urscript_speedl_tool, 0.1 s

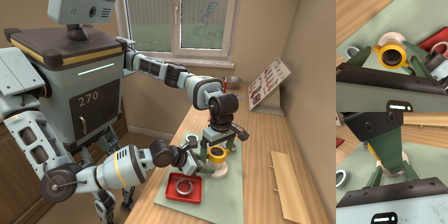R 139 501 462, 83 51 22, 25 0 -97, 57. L 172 453 471, 2 100 0, -90 2 -44, 110. Base. Camera 537, -1 49 87, 100 3 0

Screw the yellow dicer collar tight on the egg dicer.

speedl(in_tool([0.000, 0.000, 0.000, 0.00, 0.00, 0.00]), a=5) # right
rq_move(126) # right
speedl(in_tool([0.001, 0.000, -0.010, 0.02, 0.05, -2.24]), a=5) # left
rq_move(0) # left
set_base([0.000, 0.000, 0.00])
